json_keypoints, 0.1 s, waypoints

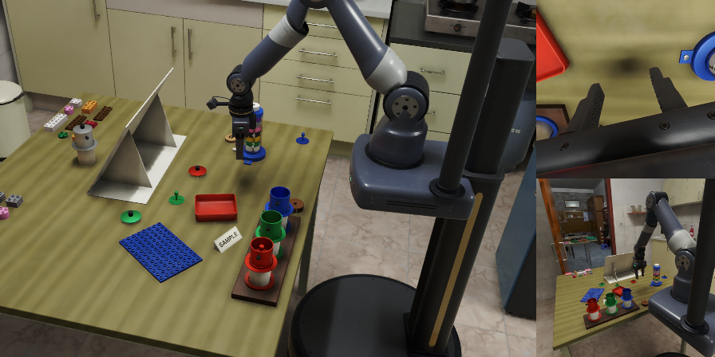R 499 -56 896, 0 0 -100, 16 -99 0, 58. Base. Camera 309 1411 1813, 6 -82 -57, -99 -10 5
{"arm": {"points": [499.2, -56.3, 1016.2, 492.7, -17.5, 896.3, 505.3, -94.0, 896.0]}, "base": [0.0, 0.0, 0.000]}

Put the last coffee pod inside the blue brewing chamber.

{"arm": {"points": [519.1, -105.6, 1009.1, 514.0, -66.8, 889.3, 524.6, -143.6, 889.0]}, "base": [0.2, 0.5, 0.000]}
